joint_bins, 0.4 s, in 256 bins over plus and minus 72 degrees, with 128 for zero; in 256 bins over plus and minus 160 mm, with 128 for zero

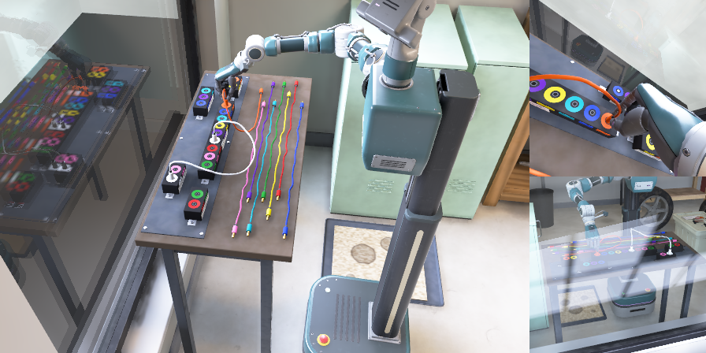R joints 45 70 -52 82 75 -45 11, 587 -425 80, 2 8 -100, 100 -1 2, 0, tips 15 36 125, 16 56 126, 6 43 73, -10 41 64, -21 39 58. Torso joints 739. Base. Camera 196 1061 1120, 12 -72 -69, -99 -16 0

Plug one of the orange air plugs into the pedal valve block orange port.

129 129 129 130 128 126 129 25 128 122 128 127 134 128 128 128 129 128 128 128 128 128 129 128 128 128 128
